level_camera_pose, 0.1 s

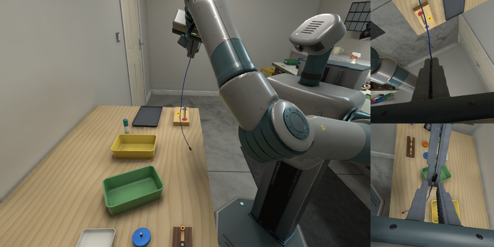R 35 101 748, -29 74 -61, -96 -26 15, 18. L 26 119 721, -4 61 79, -96 -26 15, 2. Camera 1403, 2 49 87, 100 -3 0
R509525437471574439404474515018 L506530430496561579404474515002

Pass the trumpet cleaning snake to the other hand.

R509526436471573439404474515018 L506530430496561579404474515000
